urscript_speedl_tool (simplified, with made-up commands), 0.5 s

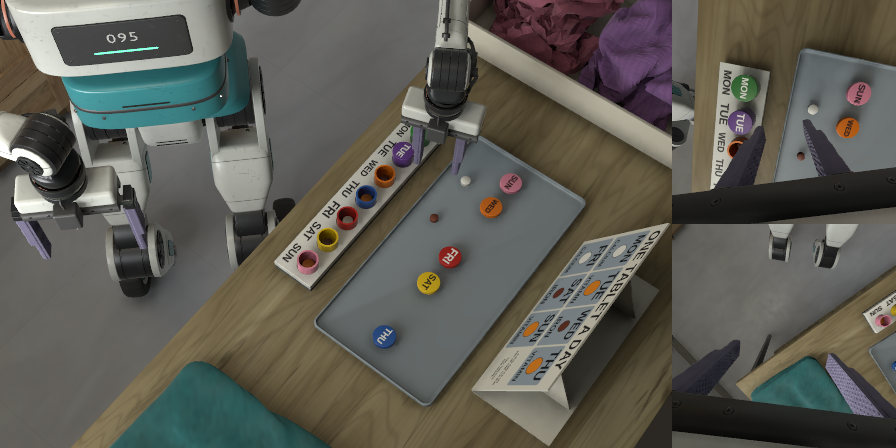R -387 1279 677, 0 100 0, 99 0 11, 128. L 134 1491 942, -1 100 0, 94 1 -33, 56. Base. Camera 1562, -3 88 48, 100 3 0

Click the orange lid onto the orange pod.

right: speedl(in_tool([0.000, 0.000, 0.000, 0.00, 0.00, 0.00]), a=5)
right: rq_move(0)
left: speedl(in_tool([-0.046, 0.181, 0.043, 0.00, 0.00, 0.00]), a=5)
left: rq_move(143)
set_base([0.000, 0.000, 0.000])
